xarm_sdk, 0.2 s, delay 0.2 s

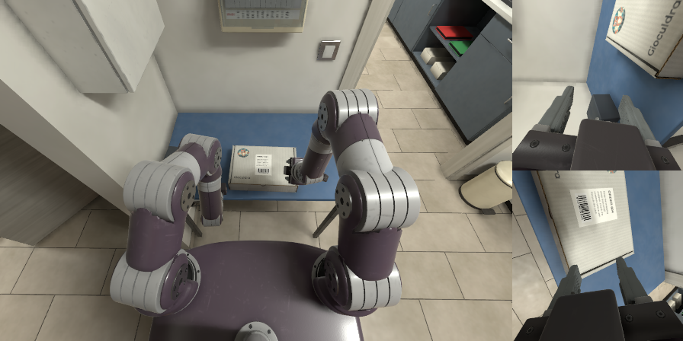R 478 -135 170, 56 13 -82, 83 -7 55, 55. L 473 167 149, 93 10 -34, -34 -4 -94, 70. Base. Head 0 58. Camera 12 0 915, 53 0 -85, 0 -100 0
right.set_servo_cartesian([478.0, -135.0, 170.1, 145.9, -8.3, 91.0])
right.set_gripper_position(500)
left.set_servo_cartesian([472.6, 167.2, 149.5, -109.9, -0.2, -83.7])
left.set_gripper_position(636)
base.move(0.0, 0.0, 0.0)
head.move(0.0, 58.0)

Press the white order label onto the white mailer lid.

right.set_servo_cartesian([457.8, -204.3, 190.4, 145.9, -8.0, 85.2])
right.set_gripper_position(608)
left.set_servo_cartesian([472.6, 167.2, 149.5, -110.0, -0.2, -83.7])
